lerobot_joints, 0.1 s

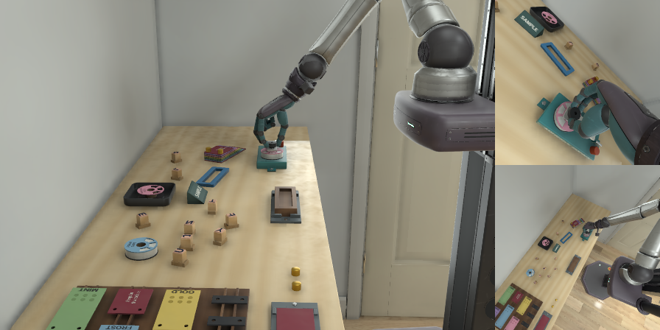R joints 82 54 39 112 38 2 -99, 424 -275 64, 0 0 -100, 100 0 0, 17, tips 15 28 124, 24 61 125, 6 60 124, -11 43 56, -22 42 51. Torso joints 731. Base. Camera 580 1262 516, -5 -95 -32, -100 6 -1
{"j1.pos": 81.8, "j2.pos": 54.2, "j3.pos": 39.5, "j4.pos": 112.2, "j5.pos": 38.0, "j6.pos": 1.8, "j7.pos": -99.4, "grip.pos": 18, "thumb_x.pos": 15.3, "thumb_y.pos": 28.4, "thumb_z.pos": 124.0, "index_x.pos": 23.7, "index_y.pos": 61.1, "index_z.pos": 124.9, "middle_x.pos": 5.6, "middle_y.pos": 60.1, "middle_z.pos": 124.3, "ring_x.pos": -10.5, "ring_y.pos": 43.1, "ring_z.pos": 55.6, "little_x.pos": -22.2, "little_y.pos": 42.0, "little_z.pos": 50.9, "t1.pos": 731.0, "forward.pos": 0.0, "left.pos": 0.0, "turn_left.pos": 0.0}

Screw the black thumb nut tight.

{"j1.pos": 84.8, "j2.pos": 60.6, "j3.pos": 52.7, "j4.pos": 120.2, "j5.pos": 46.2, "j6.pos": -36.9, "j7.pos": -79.9, "grip.pos": 2, "thumb_x.pos": 19.3, "thumb_y.pos": 56.4, "thumb_z.pos": 113.0, "index_x.pos": 21.6, "index_y.pos": 49.7, "index_z.pos": 121.0, "middle_x.pos": 5.5, "middle_y.pos": 51.9, "middle_z.pos": 121.2, "ring_x.pos": -10.7, "ring_y.pos": 43.4, "ring_z.pos": 55.5, "little_x.pos": -21.5, "little_y.pos": 41.2, "little_z.pos": 51.2, "t1.pos": 730.8, "forward.pos": 0.2, "left.pos": 0.0, "turn_left.pos": 0.0}
